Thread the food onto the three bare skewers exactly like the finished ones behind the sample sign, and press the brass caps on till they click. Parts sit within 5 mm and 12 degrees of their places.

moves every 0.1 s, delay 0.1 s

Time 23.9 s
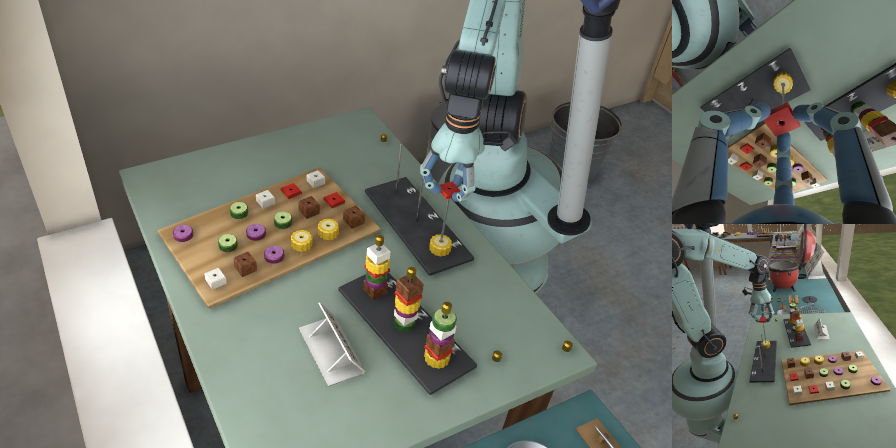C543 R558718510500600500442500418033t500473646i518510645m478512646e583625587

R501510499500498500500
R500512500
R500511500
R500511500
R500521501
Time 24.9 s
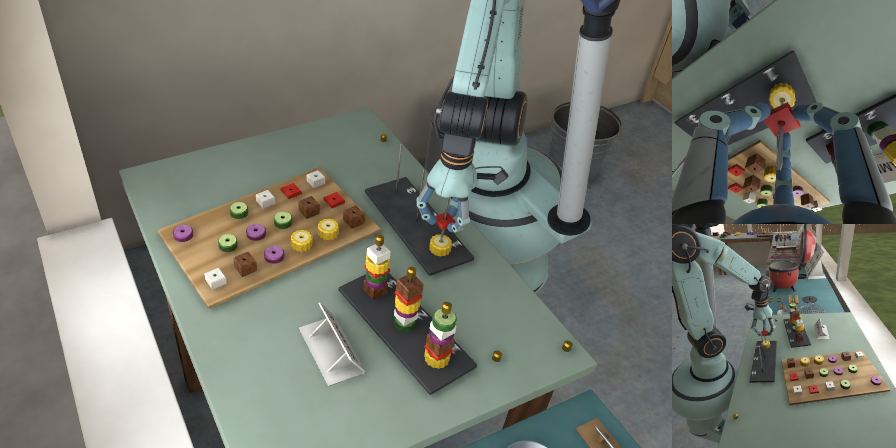C543 R558740509500600500445500417033t500474646i518510645m478512646e579624574

R500510501
R500503501
R500500500
hold
hold
hold
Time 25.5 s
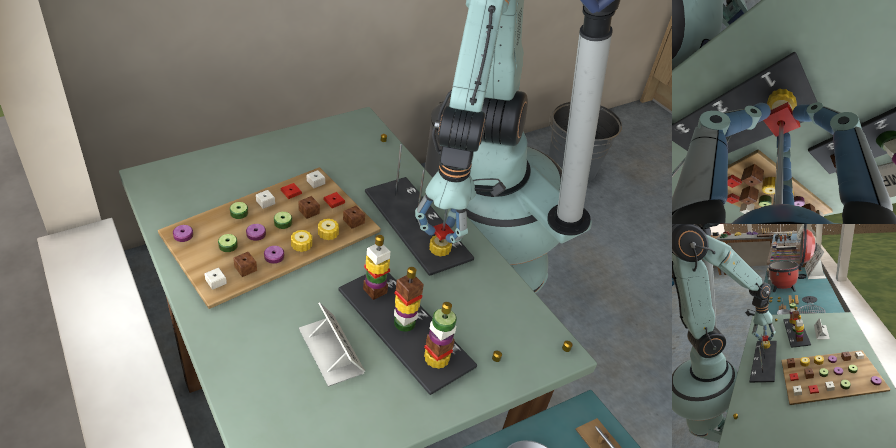C543 R558746509500600500445500417033t500473646i518510645m478512646e577625570

Rt500506498i500499500m504494498
R500499500t500501500i499500500m501500500
Rt500498500i502501500m498501500
Rt500496500i504502500m497502500
Rt500489500i513507501m491504500
R499499500t500478500i520512501m481510500
R492497499500499500500t500484500m485509500
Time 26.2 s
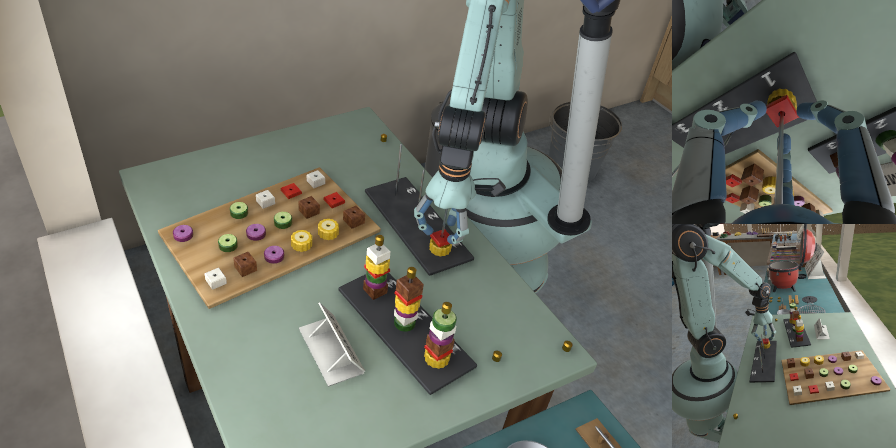C543 R558745509500600500445500417048t500466646i525514646m472516646e577624571

R482494497t500491500m490506500
R468490494t500499500i505504500
R457486493501499500500
R450484492
R448483492500498501500
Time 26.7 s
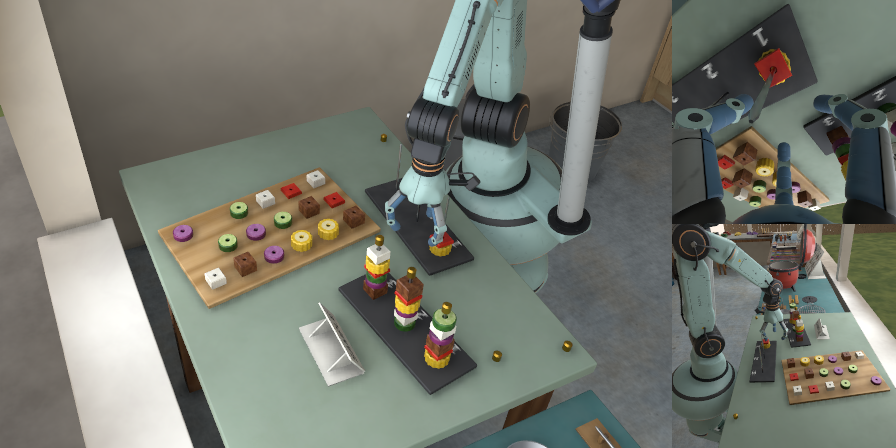C543 R542740507501600500446501416077t500453646i540523646m460523646e577625567

R447483491500498501500
R447484491500498501500
R447490491
R445496491500499501500
R445503491500498501500
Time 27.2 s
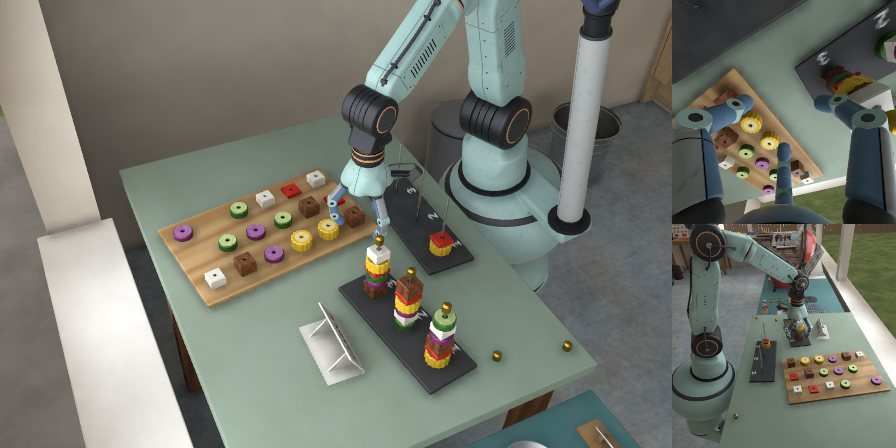C543 R514732503501600500449500414078t500453646i540523646m459523646e569627557

R445509491500498501500
R446513491500498501500
R446514491
R446514491500499501500
R446513491500498501500
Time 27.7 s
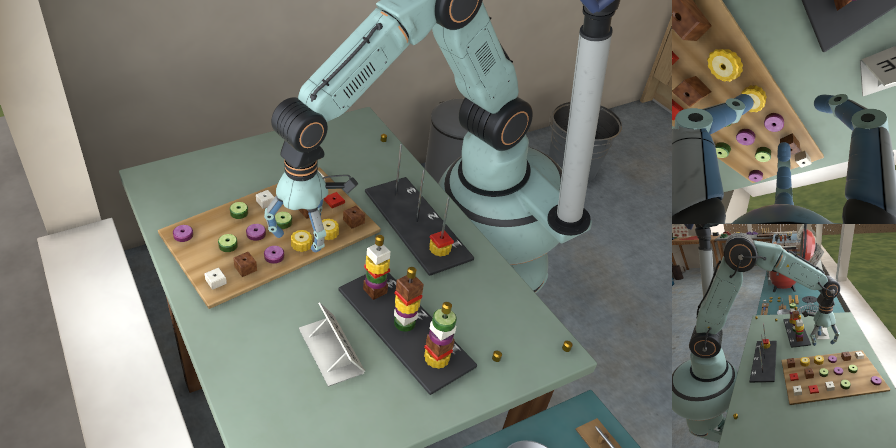C543 R484737498501600500452501412078t500453646i540523646m459523646e549637545

R448513491
R450513492500498501500
R462510494
R476507496
R489503497
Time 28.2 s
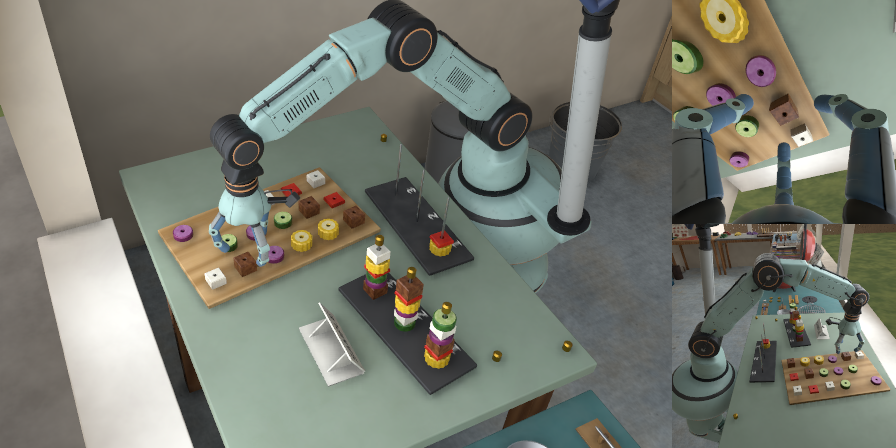C543 R459743495501600500454501411078t500453646i540523646m459523646e531653536

hold
hold
hold
hold
R500506500t500512500i490494500m510494500
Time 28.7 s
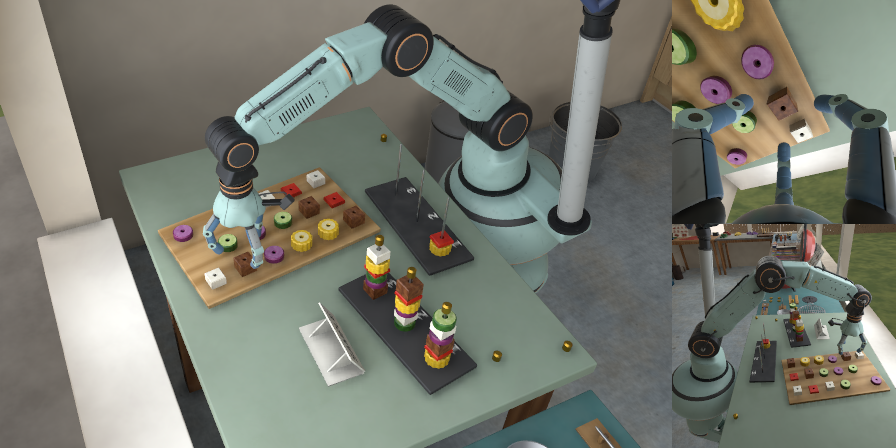C543 R457744495500600500454500411078t500453646i540523646m459523646e529655536

R499513499
R499519499t500512500i490494500m510494500
R500521500t500512500i490494500m510494500
R501516500t500512500i490494500m510494500
R500508500t500512500i490494500m510494500
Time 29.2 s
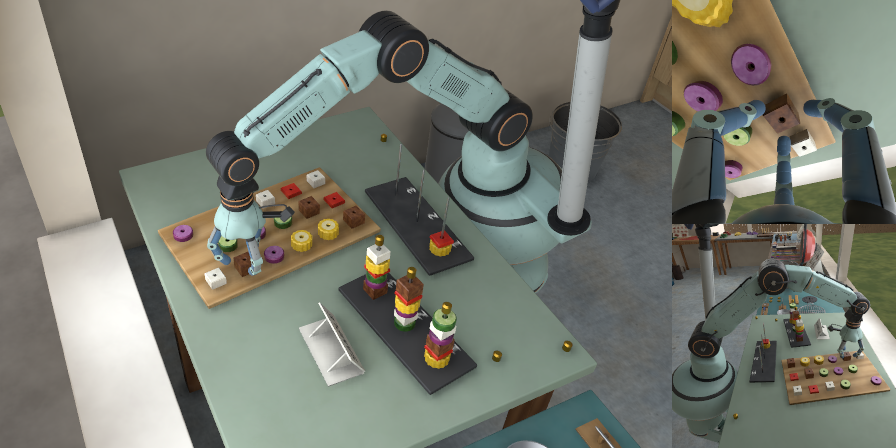C543 R457752494501600500454501411048t500469647i527516646m472516646e527657534

Rt500505500i495497500m509495500
Rt500499500i496497500m499500500
Rt500503498i498499499m503497498
Rt500509497i493496497m508494496
Rt500513496i489494495m514491494
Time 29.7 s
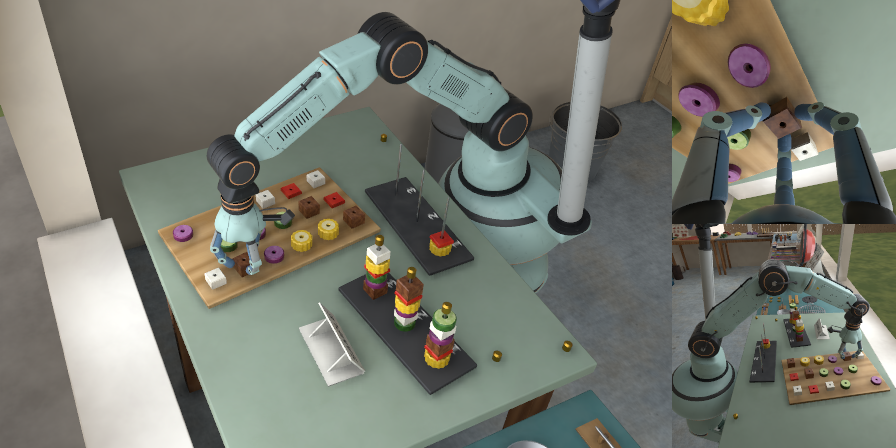C543 R457753494500600500454500411035t500474647i519511646m477514647e527658534

Rt500513495i489493494m515490493
R500497500t500508497i494496497m510492496
R500493500
R503489500
R509486501
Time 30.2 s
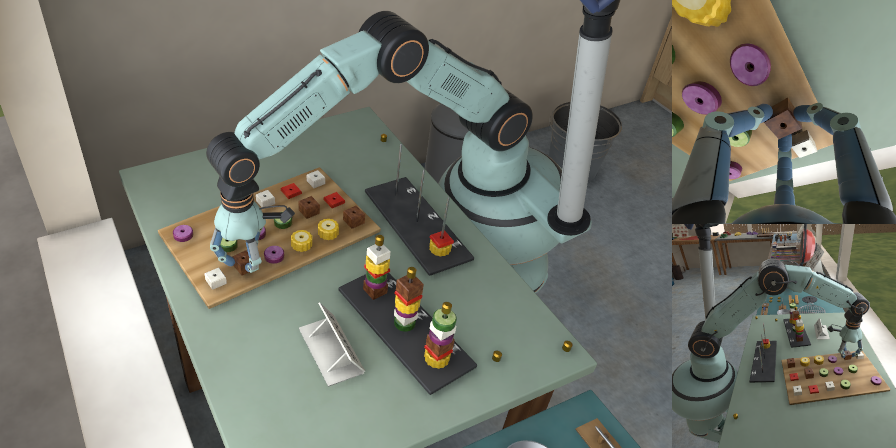C543 R457752494500600500454500411031t500476646i518511645m478514646e527657534

R523482504500501500500
R537478506
R545478508500502500500
R548481508t500509497i492495496m511491495
R548482508500502499500t500511496i490494495m513490494
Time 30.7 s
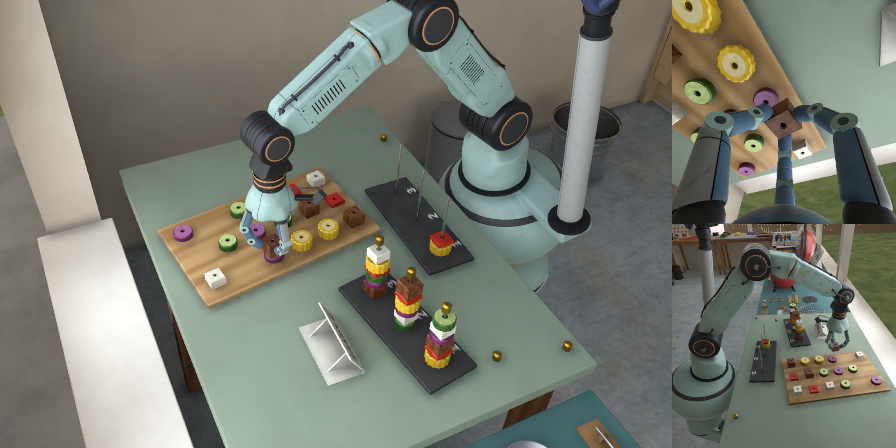C543 R472742497499600500453500412032t500476646i518511645m478514646e539645539

R549482508500503499500m513489494
R549482508
R550481508501502499500
R548482508501502499500
R549482508500502499500
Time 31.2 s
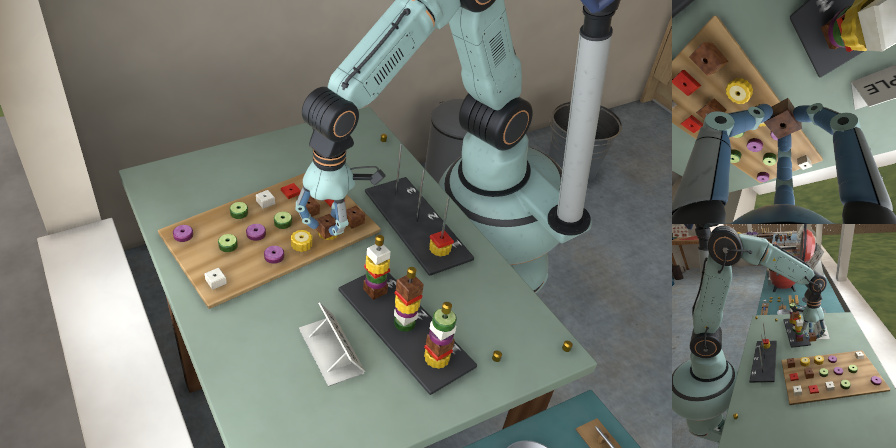C543 R501731501499600500449500414031t500476646i518510645m478514646e559631550

R549482508500502499500
R550481508500502499500
R550481508500502499500
R550482507500502499500
R550483507501502499500
